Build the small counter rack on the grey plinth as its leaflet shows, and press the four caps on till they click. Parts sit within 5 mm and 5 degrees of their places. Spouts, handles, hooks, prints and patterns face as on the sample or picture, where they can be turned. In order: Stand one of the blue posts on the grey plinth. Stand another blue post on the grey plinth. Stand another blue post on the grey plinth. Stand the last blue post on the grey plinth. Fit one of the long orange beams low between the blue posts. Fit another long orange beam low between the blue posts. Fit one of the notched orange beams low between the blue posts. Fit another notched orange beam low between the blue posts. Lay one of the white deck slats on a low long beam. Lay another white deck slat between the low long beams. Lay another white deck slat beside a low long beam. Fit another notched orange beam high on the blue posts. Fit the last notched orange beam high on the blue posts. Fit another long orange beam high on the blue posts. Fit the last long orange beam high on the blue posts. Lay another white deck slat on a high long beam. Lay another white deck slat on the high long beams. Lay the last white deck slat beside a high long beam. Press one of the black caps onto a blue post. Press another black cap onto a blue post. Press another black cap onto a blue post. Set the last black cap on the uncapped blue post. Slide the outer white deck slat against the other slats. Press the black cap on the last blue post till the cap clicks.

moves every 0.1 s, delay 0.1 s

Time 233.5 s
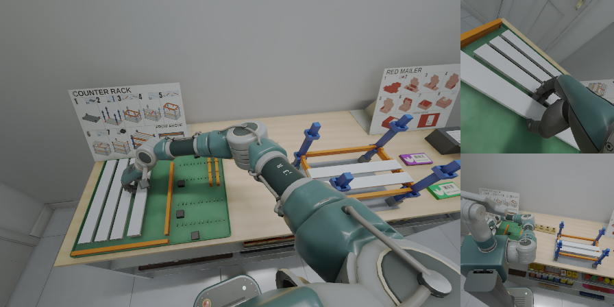C552 R419659331502600500401502485035t515520624i524570625m506570625r490540558l479540553e516582322 E481552

R500494498r499501499l500501499e499494502
R500499499500500500500e499500500
hold
R500500498r500502499l500501499
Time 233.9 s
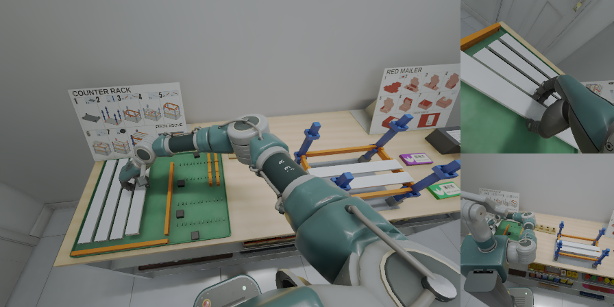C552 R419656331502600500401502485035t515520624i524570625m506570625r490541557l478541552e517579323 E481552

R500499498
R501494498
R503486499500501500500
R511475500500503500500
